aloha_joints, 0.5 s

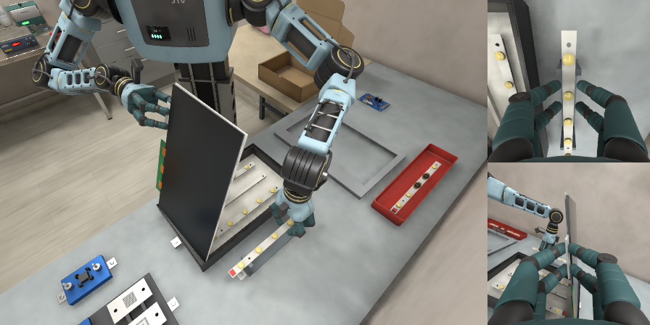R joints 27 44 -59 138 3 -26 111, 395 59 277, 54 84 -7, 80 -49 35, 0, tips 19 -7 130, 19 5 130, -19 7 130, -19 -5 130. L joints 48 55 -54 82 68 -86 -111, 506 364 54, 0 -1 -100, 67 74 0, 21, tips 19 19 131, 19 -18 131, -19 -18 131, -19 18 130. Torso joints 739. Base. Camera 814 309 645, -63 -12 -76, -14 99 -3
[0.830, 0.957, -0.939, 1.438, 1.180, -1.504, -1.941, 0.19, 0.019, 0.019, 0.131, 0.019, -0.018, 0.131, -0.019, -0.018, 0.131, -0.019, 0.018, 0.130, 0.466, 0.772, -1.033, 2.412, 0.060, -0.462, 1.941, 0.00, 0.019, -0.007, 0.130, 0.019, 0.005, 0.130, -0.019, 0.007, 0.130, -0.019, -0.005, 0.130, 0.739, 0.000, 0.000, 0.000]

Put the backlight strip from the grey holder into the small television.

[0.824, 0.954, -0.941, 1.432, 1.176, -1.493, -1.943, 0.18, 0.019, 0.018, 0.130, 0.019, -0.017, 0.130, -0.019, -0.017, 0.130, -0.019, 0.018, 0.130, 0.472, 0.771, -1.036, 2.410, 0.068, -0.467, 1.942, 0.00, 0.019, 0.013, 0.117, 0.018, -0.012, 0.122, -0.020, -0.024, 0.107, -0.020, 0.024, 0.110, 0.739, 0.000, 0.000, 0.000]
